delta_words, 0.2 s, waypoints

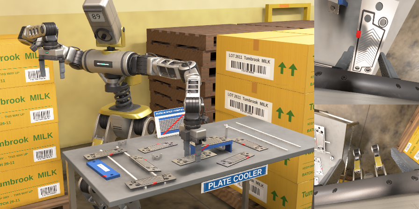R -487 330 1852, 0 100 0, -86 0 51, 110. L 128 600 1496, 0 100 0, 56 0 -83, 57. Base. Camera 658, 0 25 97, 100 2 0

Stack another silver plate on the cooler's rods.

R right 0 L up 35 away 1 cw 1 close 18 B500500500
